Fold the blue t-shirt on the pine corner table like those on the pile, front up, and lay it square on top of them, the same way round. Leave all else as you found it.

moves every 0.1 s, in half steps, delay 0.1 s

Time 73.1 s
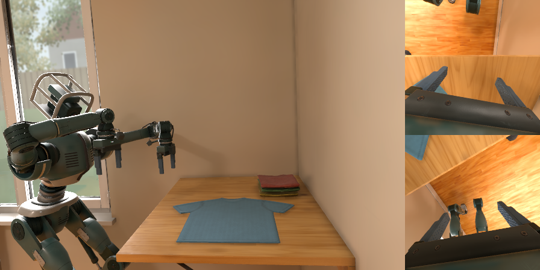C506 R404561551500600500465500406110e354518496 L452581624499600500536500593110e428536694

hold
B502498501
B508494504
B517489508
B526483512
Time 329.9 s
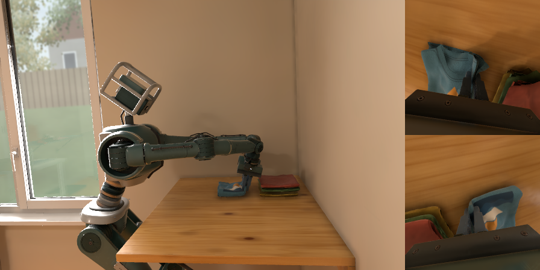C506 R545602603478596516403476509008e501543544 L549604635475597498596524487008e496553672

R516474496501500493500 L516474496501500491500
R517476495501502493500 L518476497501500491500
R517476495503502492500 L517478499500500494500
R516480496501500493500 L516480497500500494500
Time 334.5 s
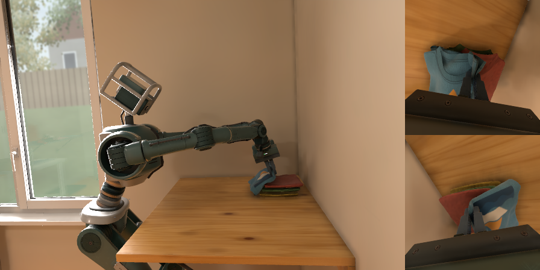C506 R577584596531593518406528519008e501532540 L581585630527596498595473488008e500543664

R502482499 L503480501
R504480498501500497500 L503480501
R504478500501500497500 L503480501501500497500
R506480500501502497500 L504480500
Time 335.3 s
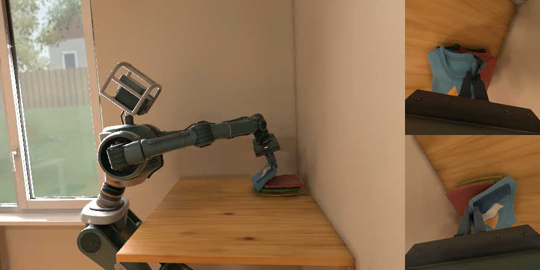C506 R579577597534592519407530520008e500529540 L583577630530595499595470487008e500539662

R506492500501502497500 L504492500
L503496501
hold
R500498500500500500500 L500498500501500497500
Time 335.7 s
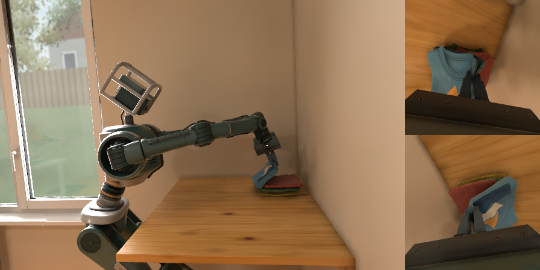C506 R580575597536591519408532521008e500529541 L584576630530595499594470487008e500538661

hold
hold
hold
hold
R502496499 L503498501
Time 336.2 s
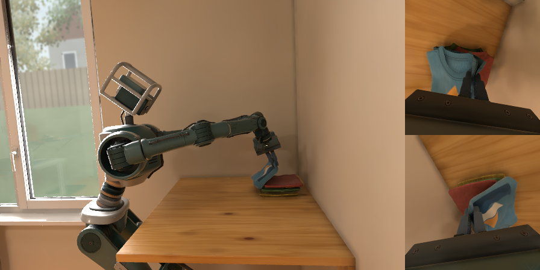C506 R580575597536591520407532521008e500528541 L584575630531595500594469487008e500538661

R504492498501500497500 L504494500
R506488498 L504488500499502498500
R507486497501500497500 L506486500500502496500
R508486499503500497500 L509486501500500496500
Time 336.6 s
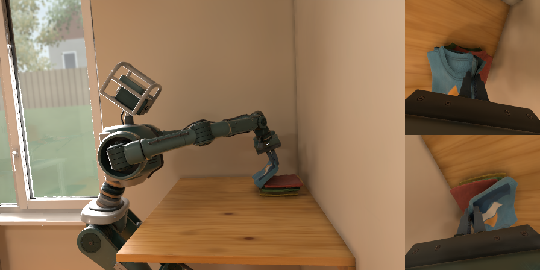C506 R581573596537591520408533521008e500528541 L585573630532595499594468486008e500537660

R508488499502500495500 L509488501500500496500
R512490497502502495500 L510490498500500494500
R514494496501502493500 L511494500500500494500
R514496498500502494500 L513496501500500494500
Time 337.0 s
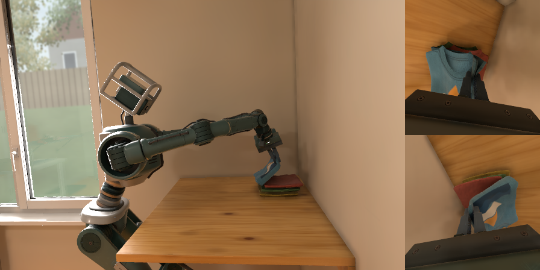C506 R583571596540589521409535522008e500527541 L587571629535594499593465486008e500536660

R514496496500502494500 L514496498500500494500
R512498497500502496500 L513496499500500494500
R512498497500502496500 L511498500500500494500
R510498498500502496500 L509498501
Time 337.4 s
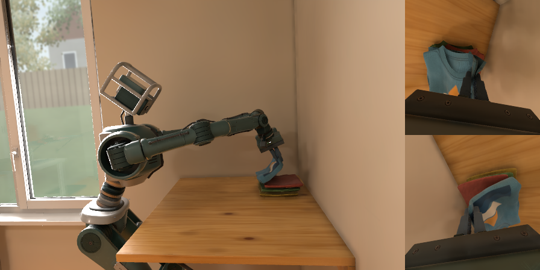C506 R585570596543588521411539523008e500528541 L589571629539592498591461487008e500536659

R508498499 L507500501501500497500
hold
hold
hold
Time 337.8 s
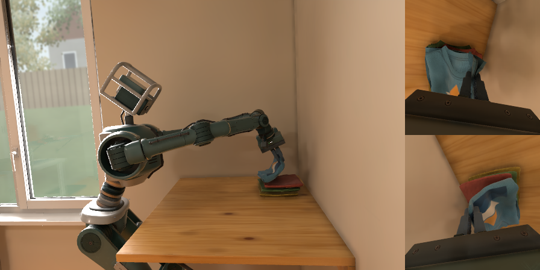C506 R587570596545587521411540523008e500528543 L591571629540591498591460486008e501536658

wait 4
R504502498501500497500 L504502500499500498500
R506504498 L506504500
R507508497500502496500 L508508499500500496500
R510510498 L509510501
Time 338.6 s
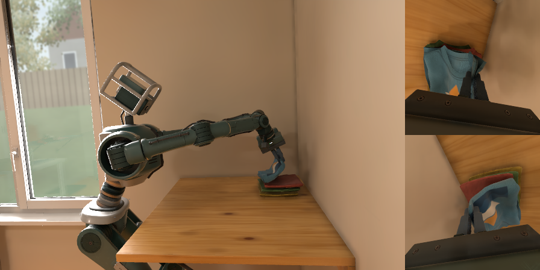C506 R587570596546586521412541524008e500528542 L591571629541591498590459487008e501537658

R512512497498502496500 L512512502500498496500
R513512499500502494500 L513512499498500496500
R512514497499502492500 L513514499500500494500
R514516496500502494500 L513516499500500494500
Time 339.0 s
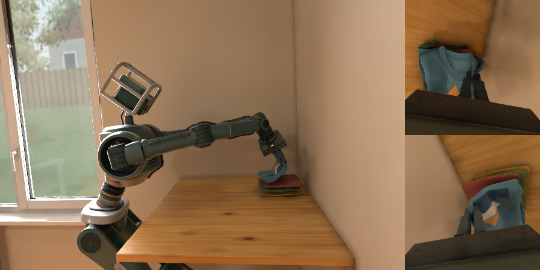C506 R590573595549585520414544524008e500530543 L594574629544590497589456487008e501538657

R514518498500502494500 L513518501500500494500
R514520498500504494500 L515520500500500494500
R513520499497504493500 L515520500500500494500
R512522497497502493500 L513522499500500494500
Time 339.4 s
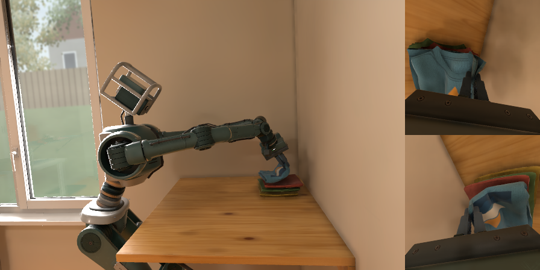C506 R593577595553582519416548526008e500532543 L597578628548588497587452487008e501540657

R512522497498502494500 L511524500500500494500
R512524497498502494500 L511524500500500494500
R511522500498502494500 L512522502500500494500
R508522499498502494500 L509522501500500494500
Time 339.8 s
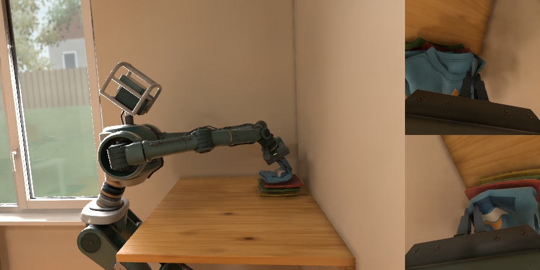C506 R595582595557581517419552526007e500536545 L599583628551586496585449487008e501544657

R508520499 L509522501
R506522498498502496500 L507520501500500496500
R506520498500502496500 L504520500
R506516498 L503518501
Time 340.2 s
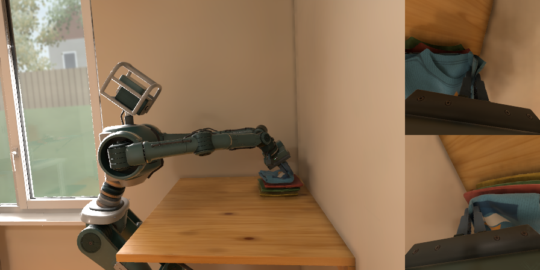C506 R596587594559579515421555526007e500538546 L600587628554584496583446487008e501546657

R504514498498500496500 L504514500
R502514499 L504514500e497500499
R502512499499502498500e500502500 L503512501501500497500e502500504
R502508499 L503508501
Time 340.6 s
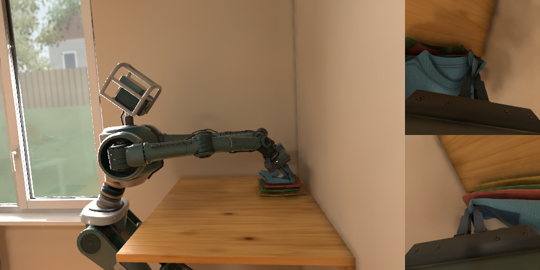C506 R597590594561578515422557526007e500541546 L601591628555584496583445487008e501548657

hold
R500506500500500500500 L500506500500498500500
hold
L501500502500500500500
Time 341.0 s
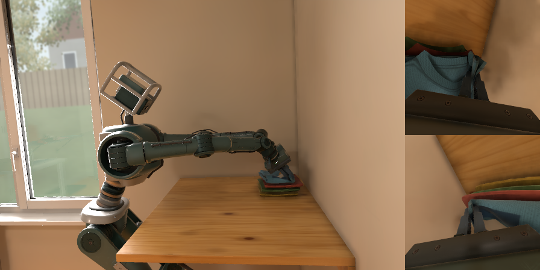C506 R597590594561577515422557527007e500540546 L601591627555583496583445488008e501548657

hold
hold
R499502498 L498502501
R497504499
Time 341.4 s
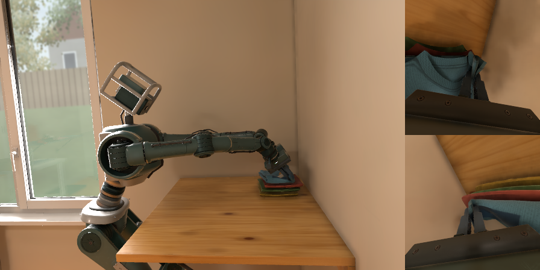C506 R597590594561577515422557527007e500540546 L601591628555584496583445488008e501548657

L496504502501500502500
R496504500501500502500 L496504502
R494504500 L494502502501500502500
R494504500500500504500 L494502502501500502500
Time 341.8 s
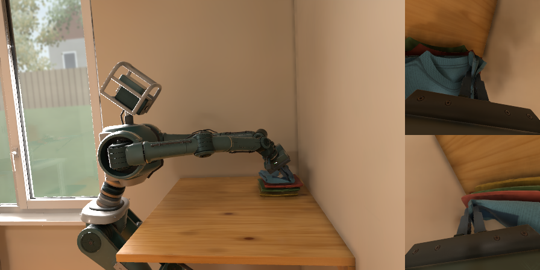C506 R597590594561577515422557527007e501540545 L600591628554584496583446488008e501548657

R494504500 L496504502501500502500
L496504502501500502500
hold
R497504499
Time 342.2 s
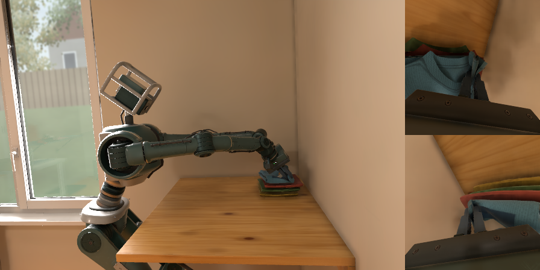C506 R596590594560578515421556527007e501539545 L599592628553585496584447487008e501548658

hold
hold
R502500499500500500522 L504500500500500500522
R506498498502500499500 L507498501501500497500
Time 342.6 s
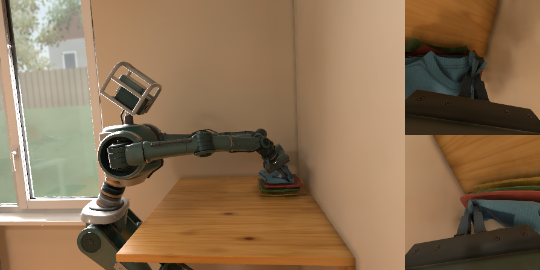C506 R596590594560578515421556526007e501539544 L599592628553585496584447488008e501548658

R508498499501500497500 L511496500500500496500
R507498501501502497500 L510496498500500496500
R508500503501502497500 L510498498500500496500
R509500501503500497500 L512496497500500496500
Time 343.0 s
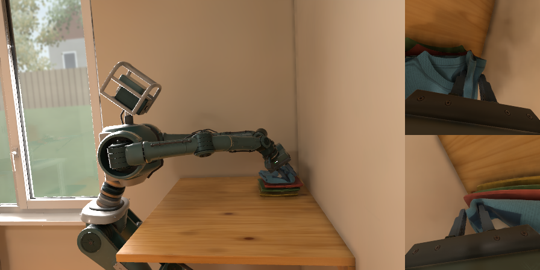C506 R598589594563577515423558528029e501539545 L601590628556583496582444488030e501548657

R507498501502500495500 L512496497500500496500
R507496501 L512496497498500496500
R507498501 L506498498498500496500
hold
